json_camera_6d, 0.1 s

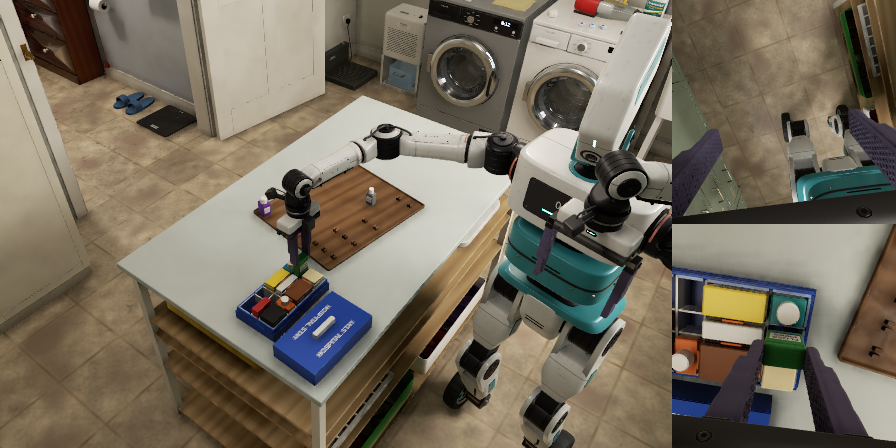R -102 91 1620, -1 75 67, 60 -53 60, 41. L 436 118 1049, -1 75 66, -67 -50 55, 128. Base. Camera 1259, 1 -75 -66
{"right": {"position": [-0.102, 0.091, 1.620], "rotation": [-0.802, -0.403, 0.441, 0.597, -0.529, 0.603], "gripper": 0.041}, "left": {"position": [0.436, 0.118, 1.049], "rotation": [-0.738, 0.439, -0.513, -0.675, -0.496, 0.547], "gripper": 0.128}, "base": [0.000, 0.000, 0.000]}

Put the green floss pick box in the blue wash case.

{"right": {"position": [-0.102, 0.095, 1.624], "rotation": [-0.802, -0.403, 0.440, 0.597, -0.529, 0.604], "gripper": 0.031}, "left": {"position": [0.436, 0.118, 1.049], "rotation": [-0.738, 0.439, -0.513, -0.675, -0.495, 0.547], "gripper": 0.128}, "base": [0.000, 0.000, 0.000]}
